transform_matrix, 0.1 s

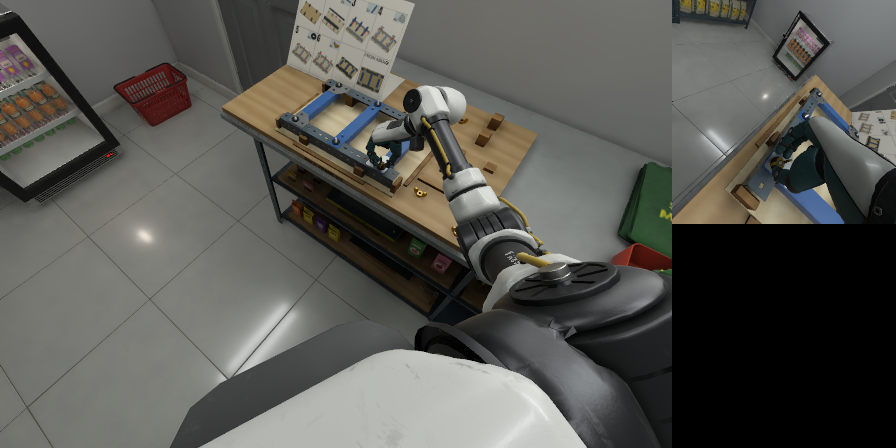R 527 -401 102, 0 0 -100, 79 62 0, 17, tips 15 31 124, 23 62 125, 6 63 125, -9 40 66, -21 39 59. Base. Head -26 57. Camera 55 -36 709, 48 -23 -84, -44 -90 0
matrix: -0.618 0.786 0.000 0.527 0.786 0.618 0.002 -0.401 0.002 0.001 -1.000 0.102; gripper: 0.017; thumb: 0.015 0.031 0.124; index: 0.023 0.062 0.125; middle: 0.006 0.063 0.125; ring: -0.009 0.040 0.066; little: -0.021 0.039 0.059
base: 0.000 0.000 0.000
head: -0.451 1.001

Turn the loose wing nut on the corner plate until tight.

matrix: -0.456 0.890 0.000 0.527 0.890 0.456 0.002 -0.401 0.002 0.001 -1.000 0.102; index: 0.023 0.063 0.125; little: -0.021 0.039 0.060
